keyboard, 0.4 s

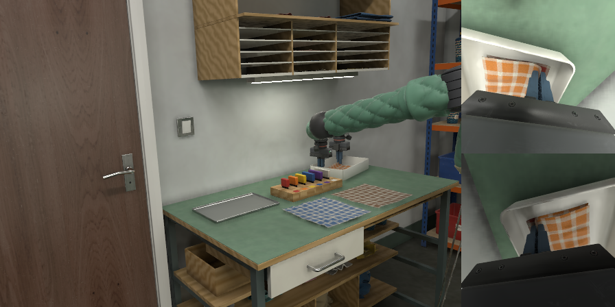R 612 512 2151, 0 100 0, 73 0 -68, 2. L 467 513 1994, 0 100 0, -74 0 67, 3. Base. Camera 1346, -1 19 98, 100 6 0

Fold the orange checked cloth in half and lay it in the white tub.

R> a2 f1 w2 x2 L> a1 f2 w1 z3
